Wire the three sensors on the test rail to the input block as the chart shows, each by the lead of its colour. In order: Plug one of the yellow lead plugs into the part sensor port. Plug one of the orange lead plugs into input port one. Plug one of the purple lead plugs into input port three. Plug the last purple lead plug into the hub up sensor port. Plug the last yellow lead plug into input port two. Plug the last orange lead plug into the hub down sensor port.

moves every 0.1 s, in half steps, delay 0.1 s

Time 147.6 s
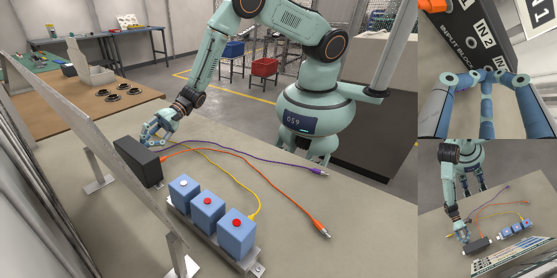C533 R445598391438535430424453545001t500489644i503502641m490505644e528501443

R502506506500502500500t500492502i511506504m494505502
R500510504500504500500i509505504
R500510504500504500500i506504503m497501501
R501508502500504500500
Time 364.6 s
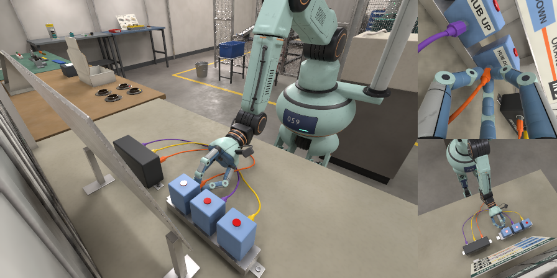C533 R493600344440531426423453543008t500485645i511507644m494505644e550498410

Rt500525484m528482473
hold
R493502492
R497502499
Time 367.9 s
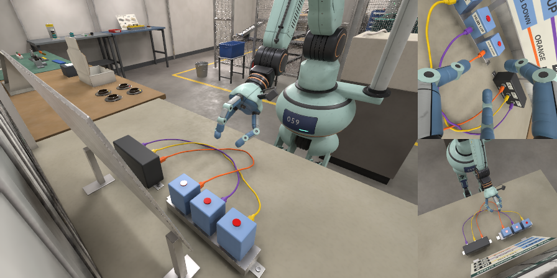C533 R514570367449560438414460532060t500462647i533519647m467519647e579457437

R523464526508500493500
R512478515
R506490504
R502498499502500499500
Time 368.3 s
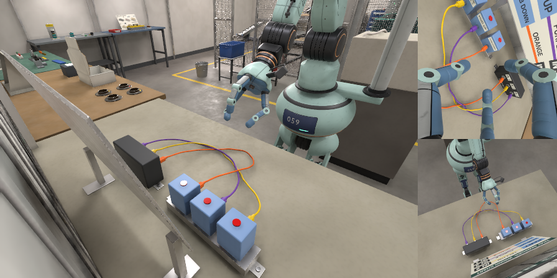C533 R518564371451564440413461530060t500462647i533519647m467519647e585453443

hold
hold
hold
hold
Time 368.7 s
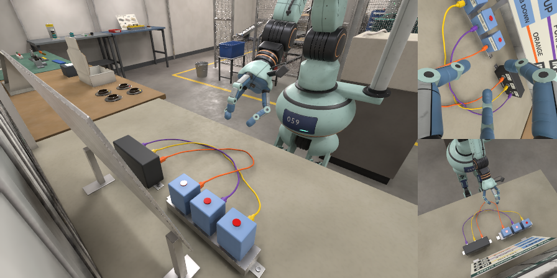C533 R518564371451564441413461530060t500462647i533519647m467519647e585453443

hold
hold
hold
hold
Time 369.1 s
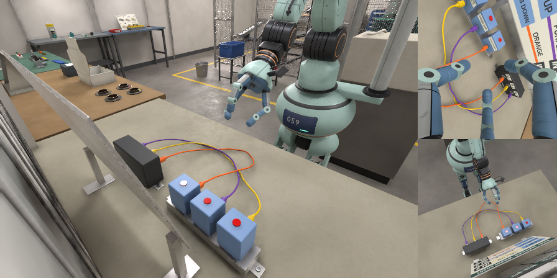C533 R518564371451564441413461530060t500462647i533519647m467519647e585453443

hold
hold
hold
hold
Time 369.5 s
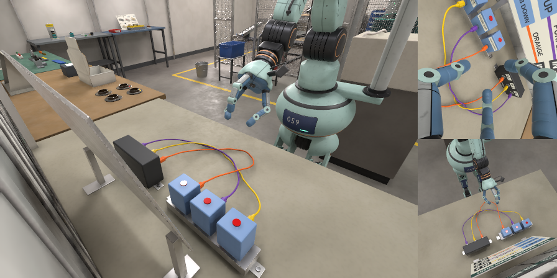C533 R518564371451564441413461530060t500462647i533519647m467519647e585453443

done
